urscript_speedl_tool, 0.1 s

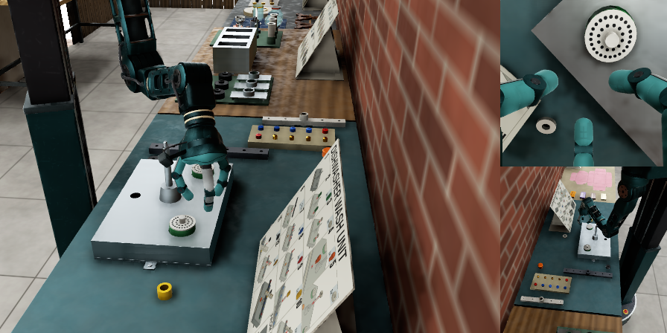R -97 576 905, 0 100 0, -26 0 96, 52, tips 0 -34 153, 30 17 153, -30 17 153. Base. Camera 1504, 0 49 87, 100 0 0

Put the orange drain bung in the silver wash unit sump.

speedl(in_tool([-0.262, 0.016, -0.028, 0.02, 0.01, -0.52]), a=5)
rq_move(165)
set_thumb([0.000, 0.000, 0.000])
set_index([0.000, 0.000, 0.000])
set_middle([0.000, 0.000, 0.000])
set_base([0.000, 0.000, 0.00])
